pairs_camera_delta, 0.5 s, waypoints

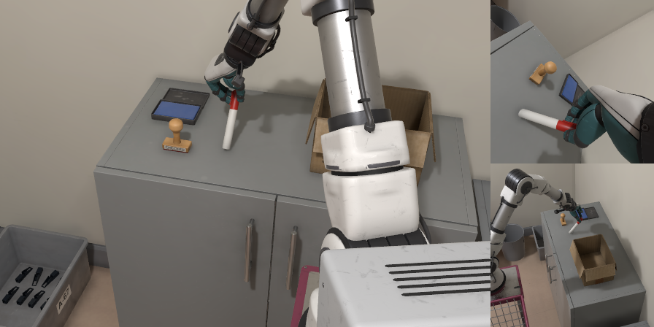R -26 -150 1312, 32 51 80, -86 -19 46, 11, tips 15 31 124, 24 57 126, 6 57 125, -10 43 55. Camera 1585, 3 -79 -61

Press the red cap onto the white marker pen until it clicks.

position x=-2 y=+16 z=+43 rotation rx=-24.5 ry=-16.5 rz=+4.4 grip=-11 thumb thumb_x=+3 thumb_y=+16 thumb_z=-5 index index_x=-1 index_y=-8 index_z=-3 middle middle_x=+0 middle_y=-6 middle_z=-3 ring ring_x=+0 ring_y=+0 ring_z=+0
